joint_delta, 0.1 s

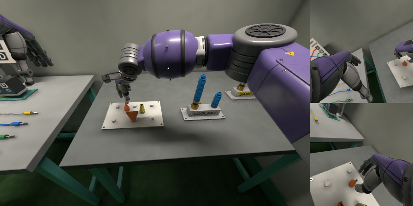R joints 134 25 -104 89 69 -58 59, 631 -23 82, 0 0 -100, 97 25 0, 37, tips 15 21 124, 24 73 125, 6 73 126, -10 40 66. L joints 125 43 -57 100 66 -101 47, 577 184 262, 0 0 -100, -100 0 0, 96, tips 15 12 123, 21 -106 124, 4 -106 125, -13 -107 122. Torso joints 326. Camera 195 -26 396, 73 -23 -64, -30 -95 0

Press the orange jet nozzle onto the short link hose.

R500501500501499501500501t500500500i500500500r500500500
